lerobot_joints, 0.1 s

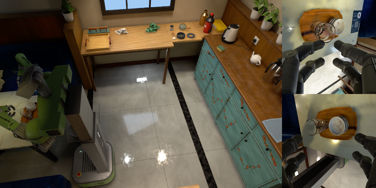R joints 51 73 14 3 88 -145 107, 514 -553 1019, 13 58 -81, -4 -81 -59, 90, tips 19 -53 146, 18 53 147, -18 52 147, -18 -53 146. L joints -32 26 67 13 63 -105 156, 537 -241 1019, -2 -58 -82, -4 -81 58, 15, tips 18 16 146, 18 -15 147, -18 -15 147, -18 15 147. Torso joints 695. Base. Camera -444 775 2312, -9 -63 -77, -99 14 0
{"right_j1.pos": 51.4, "right_j2.pos": 73.3, "right_j3.pos": 13.6, "right_j4.pos": 3.3, "right_j5.pos": 88.1, "right_j6.pos": -145.4, "right_j7.pos": 107.3, "right_grip.pos": 71, "right_thumb_x.pos": 18.8, "right_thumb_y.pos": -53.3, "right_thumb_z.pos": 146.5, "right_index_x.pos": 18.4, "right_index_y.pos": 52.7, "right_index_z.pos": 146.9, "right_middle_x.pos": -18.4, "right_middle_y.pos": 52.5, "right_middle_z.pos": 146.7, "right_ring_x.pos": -18.4, "right_ring_y.pos": -53.0, "right_ring_z.pos": 146.5, "left_j1.pos": -32.3, "left_j2.pos": 26.4, "left_j3.pos": 66.9, "left_j4.pos": 12.7, "left_j5.pos": 63.2, "left_j6.pos": -104.9, "left_j7.pos": 156.1, "left_grip.pos": 12, "left_thumb_x.pos": 18.4, "left_thumb_y.pos": 15.7, "left_thumb_z.pos": 146.3, "left_index_x.pos": 18.4, "left_index_y.pos": -15.5, "left_index_z.pos": 146.7, "left_middle_x.pos": -18.4, "left_middle_y.pos": -15.2, "left_middle_z.pos": 146.6, "left_ring_x.pos": -18.4, "left_ring_y.pos": 15.4, "left_ring_z.pos": 146.7, "t1.pos": 694.9, "forward.pos": 0.0, "left.pos": 0.0, "turn_left.pos": 0.0}

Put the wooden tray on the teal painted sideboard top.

{"right_j1.pos": 51.3, "right_j2.pos": 72.7, "right_j3.pos": 14.8, "right_j4.pos": 2.9, "right_j5.pos": 88.3, "right_j6.pos": -145.6, "right_j7.pos": 107.7, "right_grip.pos": 72, "right_thumb_x.pos": 18.8, "right_thumb_y.pos": -54.0, "right_thumb_z.pos": 146.4, "right_index_x.pos": 18.4, "right_index_y.pos": 53.0, "right_index_z.pos": 146.9, "right_middle_x.pos": -18.4, "right_middle_y.pos": 53.4, "right_middle_z.pos": 146.7, "right_ring_x.pos": -18.4, "right_ring_y.pos": -53.2, "right_ring_z.pos": 146.4, "left_j1.pos": -32.3, "left_j2.pos": 26.8, "left_j3.pos": 66.6, "left_j4.pos": 12.8, "left_j5.pos": 63.3, "left_j6.pos": -105.1, "left_j7.pos": 156.3, "left_grip.pos": 12, "left_thumb_x.pos": 18.4, "left_thumb_y.pos": 15.8, "left_thumb_z.pos": 146.1, "left_index_x.pos": 18.4, "left_index_y.pos": -15.8, "left_index_z.pos": 146.8, "left_middle_x.pos": -18.4, "left_middle_y.pos": -15.1, "left_middle_z.pos": 146.5, "left_ring_x.pos": -18.4, "left_ring_y.pos": 15.0, "left_ring_z.pos": 146.3, "t1.pos": 684.4, "forward.pos": 0.2, "left.pos": 0.1, "turn_left.pos": 0.0}
